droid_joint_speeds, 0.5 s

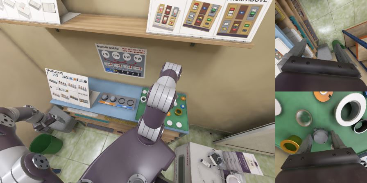R joints 67 25 57 80 0 18 -73, 194 -508 28, 0 1 -100, -10 99 1, 62. L joints 5 51 2 85 0 41 -5, 536 228 130, 0 0 -100, 0 100 0, 94. Torso joints 744. Base. Head -42 53. Camera -3 -52 812, 45 -41 -80, -67 -74 0

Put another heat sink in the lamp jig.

[0.00, -0.07, -0.01, 0.05, 0.00, 0.04, 0.01, 0.57, 0.00, 0.00, 0.00, 0.00, 0.00, 0.00, 0.00, 0.00, 0.000, 0.000, 0.000, 0.000, 0.00, 0.00]
